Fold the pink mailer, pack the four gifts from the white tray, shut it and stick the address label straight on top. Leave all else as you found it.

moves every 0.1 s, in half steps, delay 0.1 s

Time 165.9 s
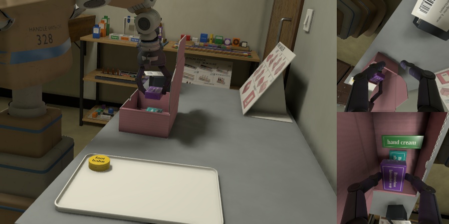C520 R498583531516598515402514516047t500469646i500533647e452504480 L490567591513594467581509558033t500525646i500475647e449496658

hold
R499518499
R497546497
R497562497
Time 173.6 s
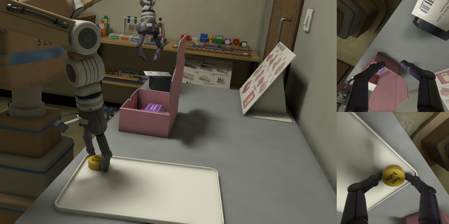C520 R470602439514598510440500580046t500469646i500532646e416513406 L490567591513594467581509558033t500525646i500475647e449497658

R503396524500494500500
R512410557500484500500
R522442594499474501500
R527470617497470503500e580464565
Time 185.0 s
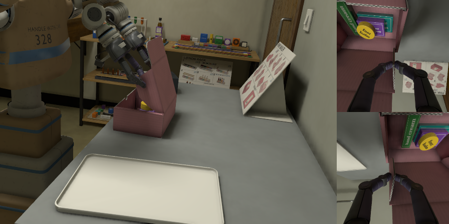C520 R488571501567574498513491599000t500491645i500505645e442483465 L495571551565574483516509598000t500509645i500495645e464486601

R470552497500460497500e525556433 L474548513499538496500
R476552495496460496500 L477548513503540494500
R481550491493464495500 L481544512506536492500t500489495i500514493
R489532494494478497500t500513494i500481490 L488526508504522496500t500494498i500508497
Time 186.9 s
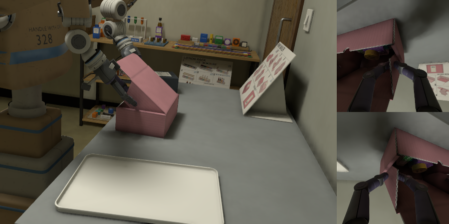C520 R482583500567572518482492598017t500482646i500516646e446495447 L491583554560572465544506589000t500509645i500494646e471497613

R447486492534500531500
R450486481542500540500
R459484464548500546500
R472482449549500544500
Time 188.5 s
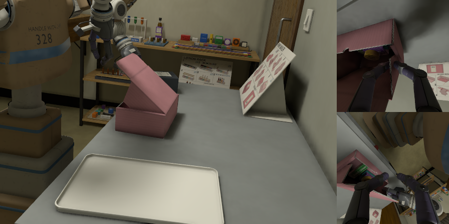C520 R455555520486589542424462553018t500482646i500517646e438484444 L491583554560572466544506589000t500508645i500494646e471497613

R518484611501434501500
R515486595503444500500
R506490554503468500500
R501494516
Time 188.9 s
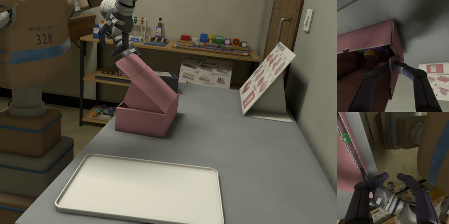C520 R459553541468589532410461518018t500482646i500517646e442482472 L491583554560572465545506589000t500508644i500494646e471497613

hold
R497498497
hold
hold
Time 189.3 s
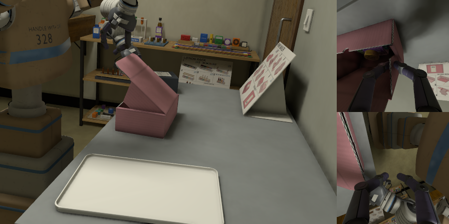C520 R459552541467589533409461516018t500482646i500517646e442482472 L491583554560572466544506589000t500508644i500494646e471497613

R500506497
R503514494
R506520495
R506522495
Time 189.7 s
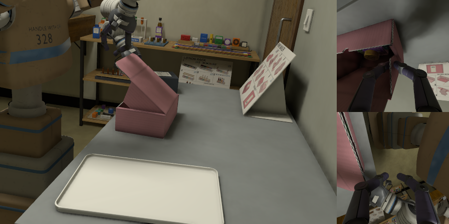C520 R459555541468589533409461517018t500482646i500517646e443483471 L491583554560572465544506589000t500508644i500494646e471497613

R506522495499502499500
R506520495
R504514496 Lt500490495i500518490
Rt500497501 Lt500492497i500515493
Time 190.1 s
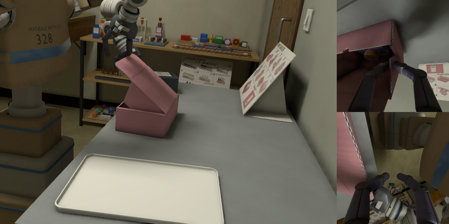C520 R461559540468589532409462517014t500486645i500517646e445485471 L491583554560572465544506589000t500508645i500494646e471498613

Rt500495502 Lt500490495i500517491
Rt500493502 Lt500489495i500519490
Rt500492502 Lt500489495i500517491
Rt500492502 Lt500496498i500507497
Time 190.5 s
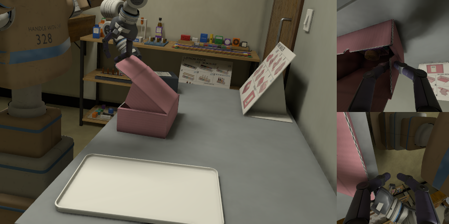C520 R461559540469589532409462518014t500486645i500517646e445485471 L491583554560572465544506589000t500509645i500494646e471498613

Rt500491502 Lt500501500i500499500
Lt500503500i500497500
Lt500504500i500495500
Rt500494501 Lt500515500i500483500
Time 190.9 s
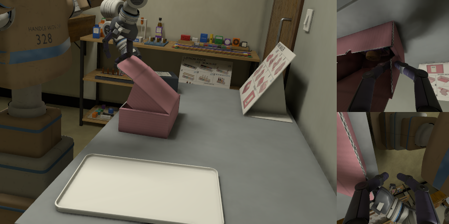C520 R461559540469589532409462518019t500481647i500517646e445485471 L491583554560572465545506589004t500512645i500492646e471498613

Lt500526500i500473500
Rt500497500 Lt500529500i500469500
Rt500499500 Lt500518500
hold
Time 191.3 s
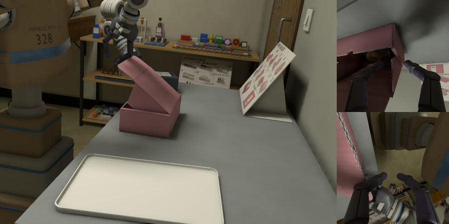C520 R461559540469589532409462518021t500479647i500517646e445485472 L491583554560572465545506589062t500541646i500462647e471498613

Rt500500501
Rt500501500
L494498500t500501500
L483494505497502508500
Rt500501500 L467490514491502519500
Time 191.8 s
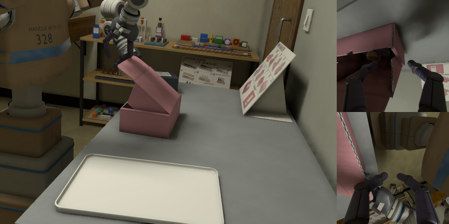C520 R461560540469589532409462518019t500481646i500517646e445485472 L490583554560572465545506589069t500543646i500458646e471498615

Rt500501500 L457486524482504533500
L454486529474506546500
L466484540470506555500
L482482552466508561500
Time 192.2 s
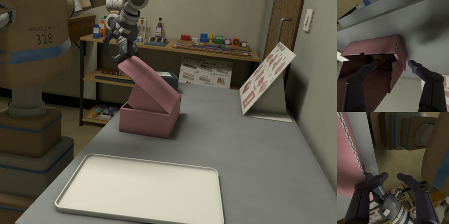C520 R461560540469589532409462518018t500482646i500517646e445485471 L482581559539580454542529586069t500543646i500458646e464504645

Rt500501499 L499480558470508553500
L515478560473508541500
L538484547476514525500e460524545
Re497498506 L563496529474522505500e490520512
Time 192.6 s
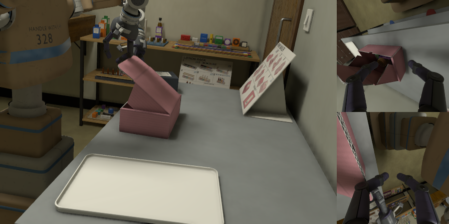C520 R461560540469589532409462518017t500483645i500517646e445486471 L482578571509577436532558575069t500544646i500458646e450513664

L577502513473528492500
Rt500499501 L578502502472530488500
L573500482472530485500
L567498463472526485500
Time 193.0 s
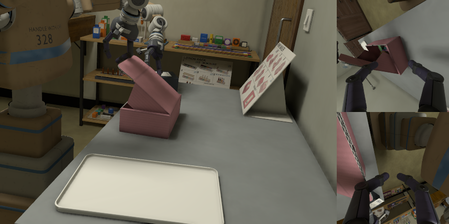C520 R461560540469589532409462518017t500483646i500517646e444485471 L498578573497563422548569554069t500544646i500458646e456518659

L561496449471524486500
Rt500499500 L562496443469524485500
L559498443469522485500
L557498444469520485500
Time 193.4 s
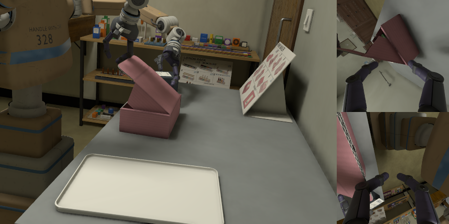C520 R461560540469589532409462518017t500483646i500517646e444485471 L511577562487546412563572528069t500544646i500458646e467526645

L538496462479512489500
L516496482490504493500
L500496497
Rt500498500
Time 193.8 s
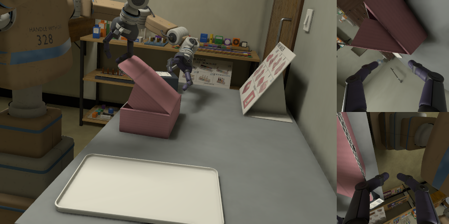C520 R461560540469589532409462518017t500483646i500517646e444485471 L518577556482536408569571514069t500544646i500458646e471530637

hold
hold
Rt500499501
L497496497
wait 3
L495506474
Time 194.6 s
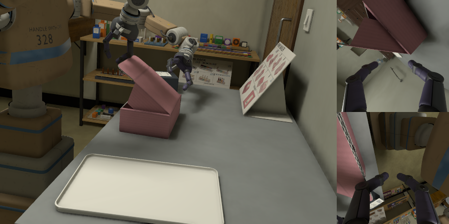C520 R461560540469589532409462518018t500482647i500517646e444485471 L518577556483536408569571515069t500544646i500458646e471530637

Rt500499500 L495516450500498500500
L495522439
L495524442
L492520459500498500500
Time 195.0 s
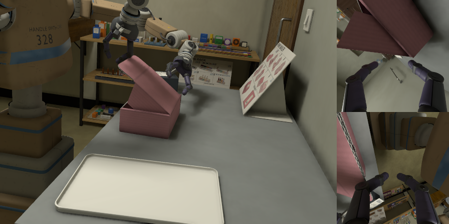C520 R461560540469589532409462518018t500482646i500517646e444485471 L517581546483536408569571515069t500544646i500458646e472534631

Rt500499500 L486516473
L489506488
hold
hold
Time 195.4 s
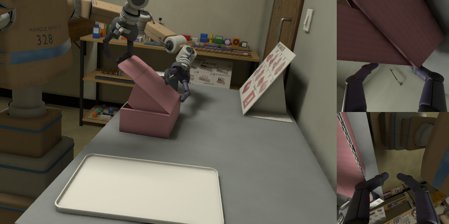C520 R461560540469589532409462518018t500482646i500517646e444485472 L516584542484536408569571516069t500544646i500458646e472536629

hold
Re508512503
Re515524502
Rt500499499e520532504
Re518532505
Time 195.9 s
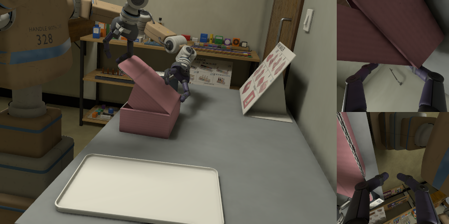C520 R461560540469589532409462518018t500482646i500517646e446488471 L516584542484536408569571516069t500544646i500458646e472536629

R500502497499498499500t500499500e515530508
R507514496499498490500e510518505
R510530493496496481500
R499550496494498473500
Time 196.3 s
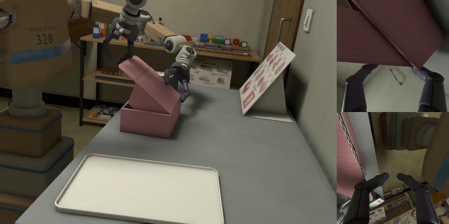C520 R463561540473591531407466517015t500485645i500517646e448492471 L516584542484536408569571516071t500545646i500458646e472536629

R489566500494498467500t500495501
R486576502494500462500t500493502 Lt500495500
R489582500493500457500t500491502 Lt500494501
R496578498493500454500t500490503 Lt500493501
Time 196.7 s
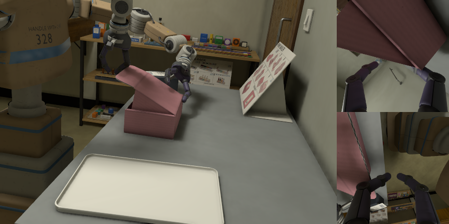C520 R461575540496596526402491517012t500488644i500517646e450496470 L517584542485536408570570516073t500548646i500458646e473536629

R504570499493500452500t500489503
R517548498493500452500t500488503 Lt500491500
R526526495495500459500t500486504 Lt500489500
R537504493495500474500t500485504 Lt500488500
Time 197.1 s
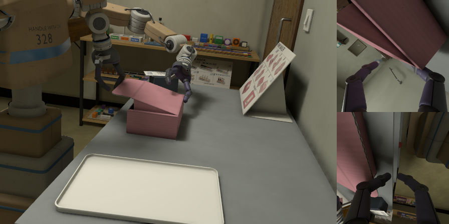C520 R462587540529593521405525517012t500488644i500517646e450497479 L518583542486536408571569516076t500550646i500458646e473535629

R544492492496500487500t500484504 Lt500485500
R551488491499500496500t500482504 L480504494501502507500t500483500
R546490490501500504500t500485503 Lt500482499
R539496492500498503500 L486498494t500486499
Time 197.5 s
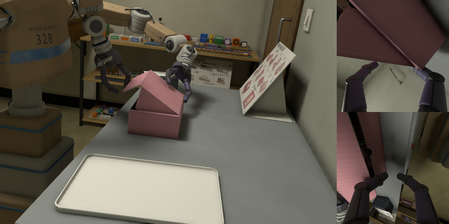C520 R471586538537591519408535517024t500476647i500517646e450497477 L517584542485537408570569516070t500544646i500457646e472535630

R534502493500498497500t500495501
R523506495499500490500t500498500e500502506
R513506496498500486500t500499500 Lt500495500
R504502499499500490500t500501500 Lt500497500
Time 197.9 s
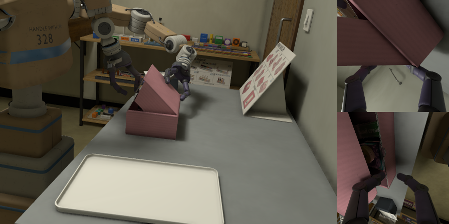C520 R477587537540590519409538516025t500475648i500517646e450497478 L516584542485536408569571516066t500537646i500455646e472536630

Rt500502500 Lt500498500i500503501
Rt500503500 Lt500499500i500503501
R499498499t500503499 Lt500500499i500504501
Rt500503499 Lt500501500i500504500
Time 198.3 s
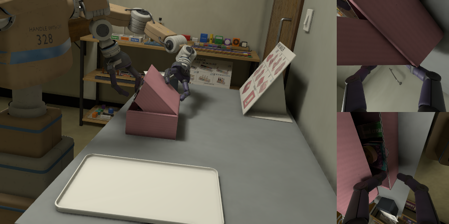C520 R477587537543588519410541516021t500479647i500517646e450497478 L516584542485536408569571516066t500538646i500456647e472535630

Lt500502500
Rt500501500 Lt500502500
Lt500502500
Lt500502500
R503500494500490494500 L493502498500492492500t500502500
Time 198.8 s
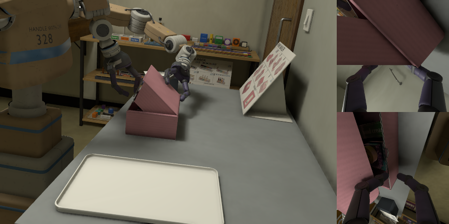C520 R477587537543588519410541516017t500483646i500517646e450497478 L516584542484536408569571516067t500541646i500458647e472536630

R507500490498480489500 L492504500501484480500t500502500
R509502492498482480500 L487508498500490473500
R506504495500490476500 L489510497498500472500
R502502496499498482500 L487514495500508473500i500502500
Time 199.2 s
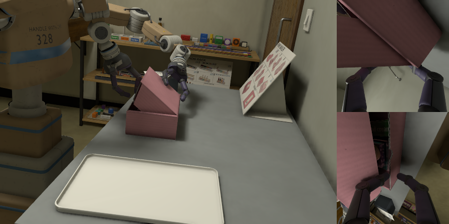C520 R479588536549584523413549506015t500485645i500517646e451498477 L515585542495536407576561520069t500543646i500457647e470536636

Rt500496501 L489516494500510473500
R497496500t500494501 L489516494501510475500
R494496500t500494502 L490516495500510476500
R486492499501500504500t500492502 L490518495501508480500
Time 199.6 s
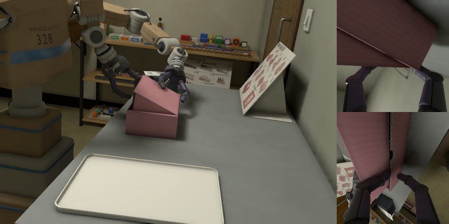C520 R479589536554581522416554506014t500487645i500517646e451498479 L514587541495536407587547514069t500543646i500457646e470537636

R476488498501500510500 L492520497501508483500
R476466498500500524500t500491502 L493518495501506486500
R483444499503500538500t500494502 L494514497500506492500
R489448500503500533500t500501500 L494512497500504492500
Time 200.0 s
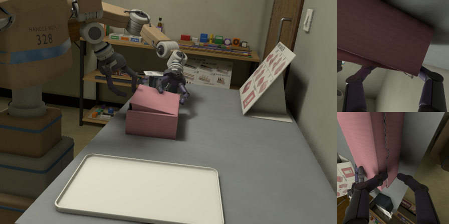C520 R475584536545587523411544506022t500479647i500517646e449494473 L513590541494535407592539509069t500543646i500457646e470539635

Rt500504499 L494514497500502492500
R496492501 L496510498
Rt500503499 Li500501500
hold
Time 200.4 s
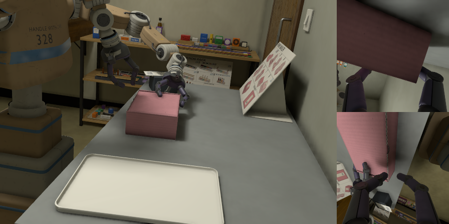C520 R474580536535591524406535506019t500481646i500517646e449493471 L513592541494535406593536507069t500543646i500458646e470540634

Rt500501500 Li500501500
hold
hold
R497498497
hold
R499498496 Li500500501
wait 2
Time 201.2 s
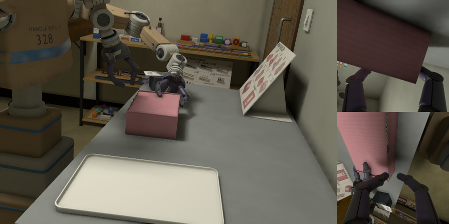C520 R474580536535591524406535506018t500483646i500517646e449493471 L513592541494535406593536508070t500543646i500457647e470540634

hold
R527494467508498509500t500502499i500497499 L506482497503498503500t500490500i500510500
R556490437515498519500t500509497i500487496 L518462499503498506500t500488500i500512500
R574490418520498525500t500504499i500494498 L531444510502496509500t500488500i500512499
R575488417522496523500t500510496i500485494e490528406 L527438527502492511500t500488500i500513499
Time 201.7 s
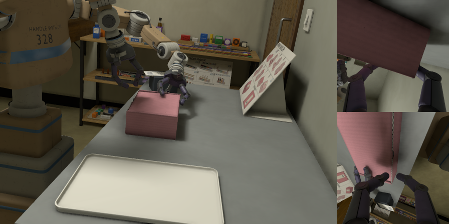C520 R481579528527592530404526508007t500487644i500511645e449498455 L516588541494536407592539509052t500534646i500466647e471536634

R572488422520496522500t500496502i500506503e490526433 L488440549501482518500t500488500i500512500e476462563
R571488424520496522500i500507503 L444444563499472525500t500498500i500502500e452468604
R571490424519498523500 L419448569497466530500t500491497i500513496e426472620
R567492428516498520500 L418450568497464530500t500496500i500505500
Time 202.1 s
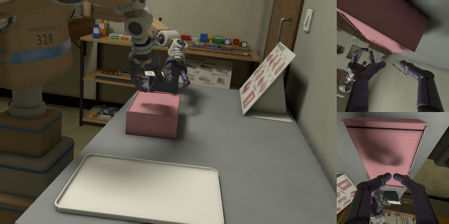C520 R497577512510589544401508507010t500486646i500512646e448503445 L512577551503536407582552523032t500524646i500476647e461529653

R544492454511498512500 L423458576496464531500t500489497i500516495
R516496479 L427472586494464532500t500480492i500528487
L436486592492466532500t500497499i500505499
L440494597490466531500t500508504i500489505
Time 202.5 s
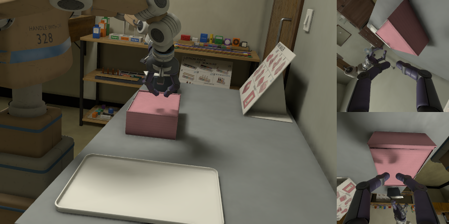C520 R504576504503587550400500506013t500485646i500514646e449504446 L498569568520536409561568540000t500509641i500496640e440527672

L444500601489466529500
L447500598486466529500
L447500598486466529500e373498528
L447500598485466528500e371500516
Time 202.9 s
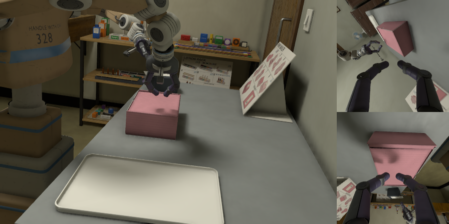C520 R504576504503587550400500507013t500485646i500514646e449504446 L487569589536534413533582546021t500519646i500482646e413526681

L448506600483466526500e371500505
L449508601481466526500
L452514601481468526500
L454518603478468526500
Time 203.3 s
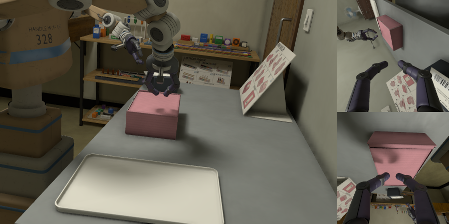C520 R504576504503587550400500507013t500485646i500514646e449504446 L477571610550532420506592540022t500520646i500481646e387525680

L455518602476468525500
L458520599475466523500e432502473
L467528591472462523500e444514475
L483538576469460526500e460532480
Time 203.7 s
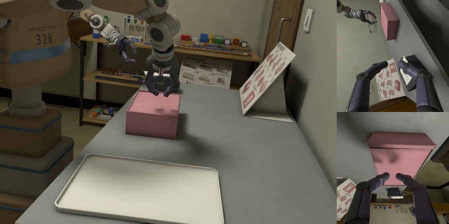C520 R504576504503587550400500507013t500485646i500514646e449504447 L469575631563529428482596522022t500520646i500481646e372524675

L517554533466460526500e495552494
L547558486469466520500e524568505
L541538473481480512500
hold
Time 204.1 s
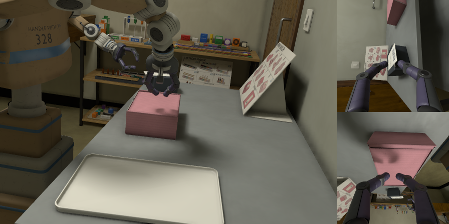C520 R504576504503587549400500507013t500485646i500514646e449504447 L474586636576525440464593493022t500520646i500481646e372535675

L499498496
hold
L502498496t500498499i500501500
L516502488t500499499
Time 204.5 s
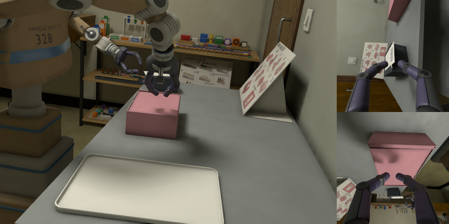C520 R504576504503587549400500507013t500485646i500514646e449504447 L475587636577525441463593492022t500520646i500481646e373535675

L529506478t500499500
L534508474
L531508477
L523506481
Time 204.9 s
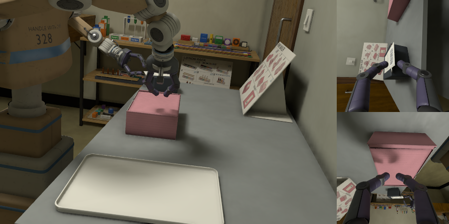C520 R504576504503587549400500507013t500485646i500514646e449504447 L481589632577525441463593492020t500518646i500482646e379539677

L516502485
L507498490
L502498496
hold
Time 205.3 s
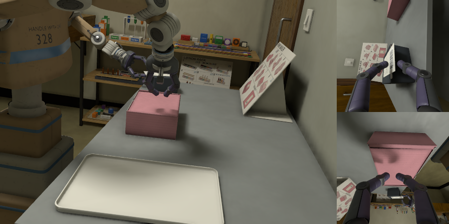C520 R504576504503587549400500507013t500485646i500514646e449504447 L484590630577525441463593492020t500518646i500482646e382540677

hold
Lt500495500i500504500
hold
Lt500494500i500505500
Lt500494500i500505500
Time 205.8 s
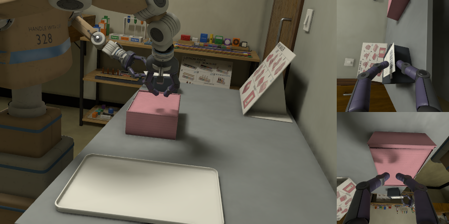C520 R504576504503587549400500507013t500485646i500514646e449504447 L484590630577525441463593492013t500514646i500485646e382540677

Lt500495500i500505500
Lt500495500i500505500
Lt500495500i500505500
Li500505500
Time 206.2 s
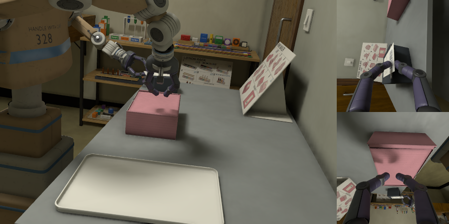C520 R504576504503587549400500507013t500485646i500514646e449504447 L484590630577525441463593492001t500508646i500490647e382540677

L499494499t500499499i500501499
L499484499t500495497i500508496
L499474499t500491495i500513493
L500460497t500488494i500516492
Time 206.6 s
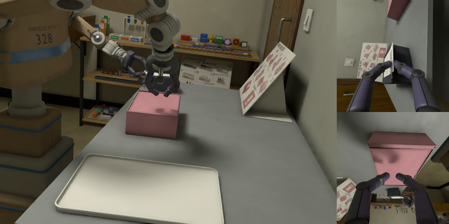C520 R504576504503587549400500507013t500485646i500514646e449504447 L484589630577525441463593492000t500507646i500492646e381539677

L500448497t500488494i500517492
L503442497t500492496i500512495
L509438495t500496498i500507497
L519432485
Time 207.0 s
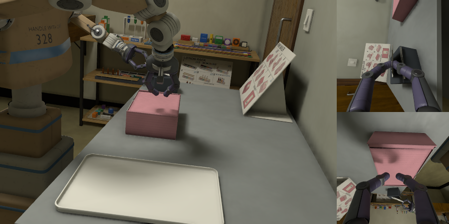C520 R504576504503587549400500507013t500485646i500514646e449504447 L485579629577525441463593492000t500505645i500493646e379535677

L529434473500502500500
L544454448500504500500e559502516
L560478426500506497500
L566492415501508499500t500495498
